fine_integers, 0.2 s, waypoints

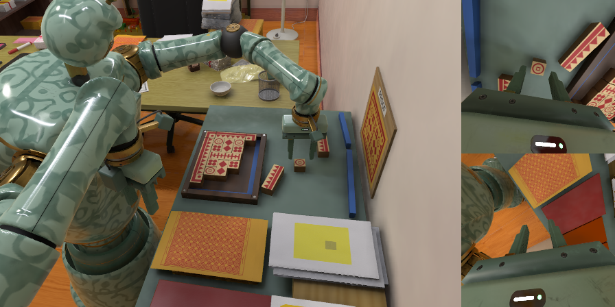R 338 -221 1041, 0 -1 -100, 94 -33 0, 39. L 625 138 858, 0 0 -100, -100 -10 0, 47. Base. Camera 593 -574 1511, -17 72 -68, 98 17 -6
33762,-22069,104098,25583,18101,-63,3907,62538,13787,85841,23252,-21078,38,4677,0,0,0

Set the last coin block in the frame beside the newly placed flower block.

33740,-22060,104103,25589,18102,-65,3907,62688,13833,85794,23355,-21034,65,4677,0,2,-1
